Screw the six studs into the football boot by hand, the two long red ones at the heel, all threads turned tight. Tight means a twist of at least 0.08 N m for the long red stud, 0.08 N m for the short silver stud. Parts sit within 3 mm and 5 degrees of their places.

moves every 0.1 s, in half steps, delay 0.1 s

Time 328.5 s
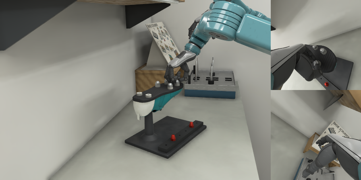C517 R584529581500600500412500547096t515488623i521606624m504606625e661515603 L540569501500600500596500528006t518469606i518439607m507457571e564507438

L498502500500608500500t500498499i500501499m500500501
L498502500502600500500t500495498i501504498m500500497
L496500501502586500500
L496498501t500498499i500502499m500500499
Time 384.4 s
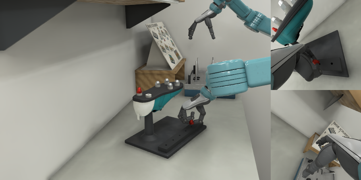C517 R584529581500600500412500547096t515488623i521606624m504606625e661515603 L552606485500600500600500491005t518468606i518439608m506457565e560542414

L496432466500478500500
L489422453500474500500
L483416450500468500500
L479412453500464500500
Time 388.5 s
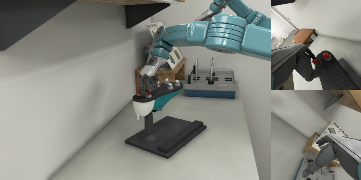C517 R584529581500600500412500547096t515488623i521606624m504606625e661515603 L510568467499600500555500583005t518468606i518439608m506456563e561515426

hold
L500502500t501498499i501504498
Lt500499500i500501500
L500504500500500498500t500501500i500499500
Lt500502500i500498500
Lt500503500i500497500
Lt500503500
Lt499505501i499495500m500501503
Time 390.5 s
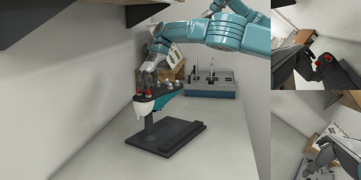C517 R584529581500600500412500547096t515488623i521606624m504606625e661515603 L510564467500600500555500584020t517478606i517429608m506457574e562513426

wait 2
Lt500500501i500499501
Lt500503506i498494508
Lt501514515i497482516
Lt499526516i498472514
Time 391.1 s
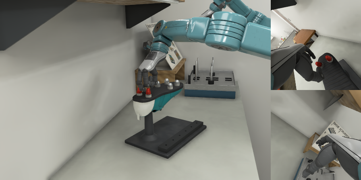C517 R584529581500600500412500547096t515488623i521606624m504606625e661515603 L509564467500600500555500583024t517480610i516425613m506457574e562513427

Lt499528510i500476507
Lt500520503
Lt499509499i501494499
Lt498504499
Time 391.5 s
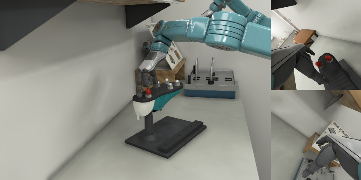C517 R584529581500600500412500547096t515488623i521606624m504606625e661515603 L509564467500600500555500583068t517510624i515397624m506457574e562513427

hold
Li500499500
Lt500501500
hold
Lt500491502i500510502
Lt500488502i500515502
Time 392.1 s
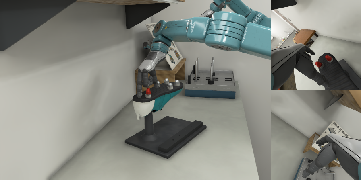C517 R584529581500600500412500547096t515488623i521606624m504606625e661515603 L509564467500600500555500583072t515513623i515394624m506457574e562513426

Lt500489501i500516501
Lt500489500i500512500
Lt500491500i500511500
Lt500490500i500512500
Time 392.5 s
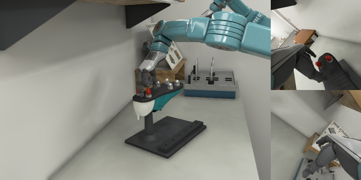C517 R584529581500600500412500547096t515488623i521606624m504606625e661515603 L509564467500600500555500583050t515499625i515412625m506457574e562513426

Lt500490500i500512500
Lt500491500i500512500
Lt500491500i500511500
Lt500491500i500505500
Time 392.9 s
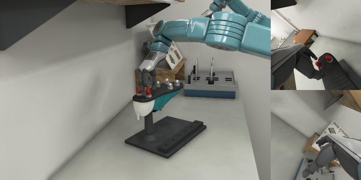C517 R584529581500600500412500547096t515488623i521606624m504606625e661515603 L509564467500600500555500583031t515487625i515426626m506457574e562513426

Lt500490500i500504500
Lt500497500
Lt500497499i500507499
Lt500497500i500501500
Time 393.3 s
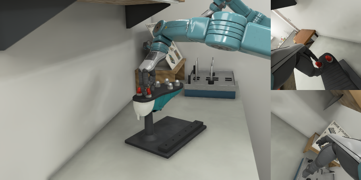C517 R584529581500600500412500547096t515488623i521606624m504606625e661515603 L509564467500600500555500583018t515477625i515433626m506457574e562513426

Lt500496499i500502499
L500504502t500493499i500504499m500500499
L500506502t500499500i500499500m500500501
L500504500t500499501i500497501
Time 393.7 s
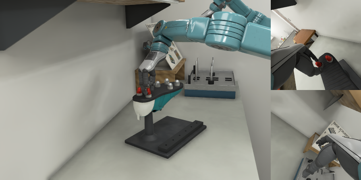C517 R584529581500600500412500547096t515488623i521606624m504606625e661515603 L510564468500600500555500584012t515474624i515437625m506457574e562513427

Lt500501501i500496501
hold
hold
L500500500500502500500t500495500i500504500
Lt500493500i500506500
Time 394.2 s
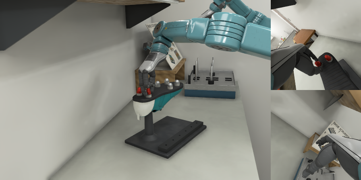C517 R584529581500600500412500547096t515488623i521606624m504606625e661515603 L510564468500600500555500583013t515473625i515434626m507457575e561513427

L500500500500502500500t500497499i500502499
L500500500500502500500t500493498i500506498m500500498
L500500500500502500500t500490497i501509497m500500497
L500500500500506500500t501488497i502511497
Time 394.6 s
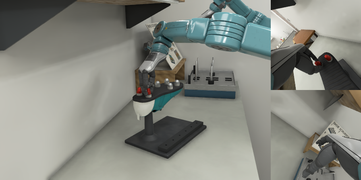C517 R584529581500600500412500547096t515488623i521606624m504606625e661515603 L510565468500600500556500583006t515468624i515438625m507456574e562513426

L500498500500532500500m500500497
L500498500500562500500m500500497
L500500498502590500500m500500497e517496415
L500500500502608500500m500500497
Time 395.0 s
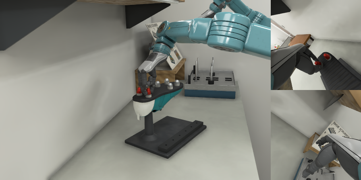C517 R584529581500600500412500547096t515488623i521606624m504606625e661515603 L510565468500600500573500568004t515467624i516439625m507456571e562513420

L500498500500616500500
L500500500500616500500m500500497
L500500500500612500500e527528426
L500498500502608500500m500500497
